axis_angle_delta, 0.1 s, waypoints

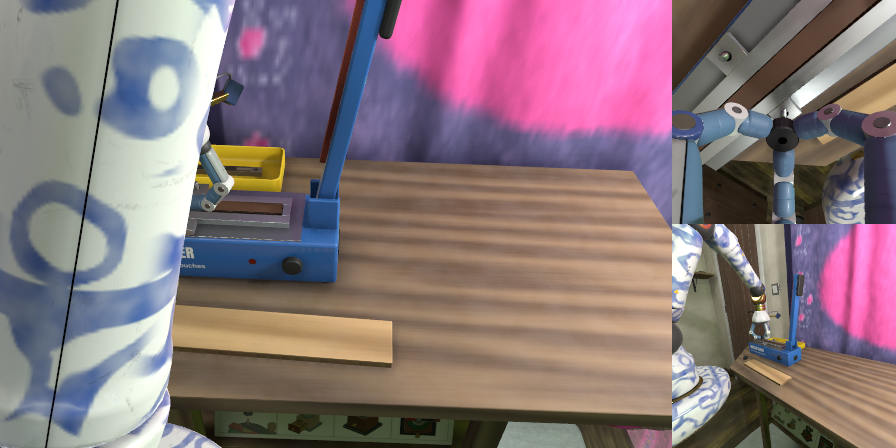R 444 96 107, 1 -1 -100, -89 -46 -1, 20, tips 0 -19 131, 15 9 131, -16 9 131. Base. Camera -34 -162 527, 75 12 -65, 18 -98 3

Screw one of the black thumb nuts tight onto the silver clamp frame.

position: -0.1 -0.1 -1.3; rotation: -0.25 -0.09 -0.96 0.5; gripper: 0.5; thumb: 0.0 0.5 -0.2; index: -0.7 -0.4 -0.4; middle: 0.8 -0.4 -0.5
base: 0.0 0.0 0.0
